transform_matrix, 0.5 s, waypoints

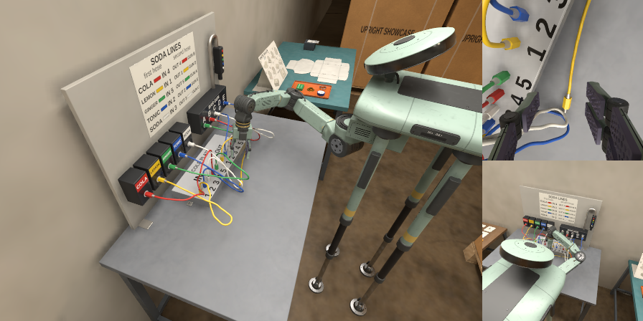R 632 232 132, 2 15 -99, -78 -61 -10, 56. Base. Camera 112 1006 915, 41 -62 -66, -84 -55 -1
matrix: 0.621 -0.783 0.015 0.632 -0.776 -0.613 0.150 0.232 -0.108 -0.105 -0.989 0.132; gripper: 0.056
base: 0.000 0.000 0.000

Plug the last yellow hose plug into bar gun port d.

matrix: 0.488 -0.869 -0.078 0.624 -0.858 -0.495 0.137 0.230 -0.158 0.000 -0.987 0.086
